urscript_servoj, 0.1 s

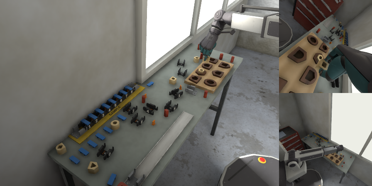R joints 9 79 168 32 -89 -119, 655 -3 100, 11 -5 -99, -26 96 -8, 8, tips 16 27 122, 16 68 123, 7 32 70, -8 29 64, -17 31 56. Torso joints 689. Base. Camera -68 1010 761, 63 -46 -62, -59 -81 0
servoj([0.1529, 1.3751, 0.168, 0.5504, -1.5590, -2.0851])
rq_move(232)
set_thumb([0.016, 0.027, 0.122])
set_index([0.016, 0.068, 0.123])
set_middle([0.007, 0.032, 0.070])
set_ring([-0.008, 0.029, 0.064])
set_little([-0.017, 0.031, 0.056])
set_torso([0.689])
set_base([0.000, 0.000, 0.0000])

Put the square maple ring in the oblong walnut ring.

servoj([0.2295, 1.3793, 0.198, 0.5171, -1.6029, -2.1669])
rq_move(255)
set_thumb([0.018, 0.044, 0.117])
set_index([0.018, 0.050, 0.119])
set_ring([-0.008, 0.029, 0.063])
set_little([-0.016, 0.031, 0.057])
set_base([0.000, 0.000, -0.0004])
